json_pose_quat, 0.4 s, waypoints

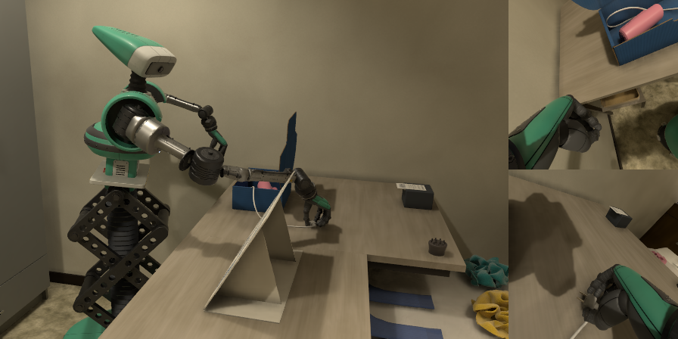R 670 -207 817, -7 18 -98, 92 38 0, 26, tips 15 25 125, 21 64 126, 4 66 125, -13 62 121, -28 62 109. L 345 389 900, -30 0 -95, -95 -1 30, 0, tips 13 -42 123, 22 -50 126, 4 -50 126, -12 -51 122, -27 -53 109. Base. Camera 217 -1808 1462, 14 95 -27, 99 -13 3
{"right": {"position": [0.670, -0.207, 0.817], "rotation": [0.080, -0.553, -0.828, -0.053], "gripper": 0.026, "thumb": [0.015, 0.025, 0.125], "index": [0.021, 0.064, 0.126], "middle": [0.004, 0.066, 0.125], "ring": [-0.013, 0.062, 0.121], "little": [-0.028, 0.062, 0.109]}, "left": {"position": [0.345, 0.389, 0.900], "rotation": [0.106, 0.702, -0.696, -0.107], "gripper": 0.000, "thumb": [0.013, -0.042, 0.123], "index": [0.022, -0.050, 0.126], "middle": [0.004, -0.050, 0.126], "ring": [-0.012, -0.051, 0.122], "little": [-0.027, -0.053, 0.109]}, "base": [0.000, 0.000, 0.000]}

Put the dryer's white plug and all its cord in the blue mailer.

{"right": {"position": [0.669, -0.208, 0.816], "rotation": [0.080, -0.554, -0.827, -0.052], "gripper": 0.022, "thumb": [0.015, 0.026, 0.124], "index": [0.021, 0.063, 0.126], "middle": [0.004, 0.060, 0.125], "ring": [-0.013, 0.055, 0.122], "little": [-0.028, 0.057, 0.110]}, "left": {"position": [0.346, 0.389, 0.900], "rotation": [0.108, 0.703, -0.695, -0.102], "thumb": [0.014, -0.042, 0.122], "index": [0.022, -0.049, 0.126], "middle": [0.004, -0.049, 0.125]}, "base": [0.000, 0.000, 0.001]}
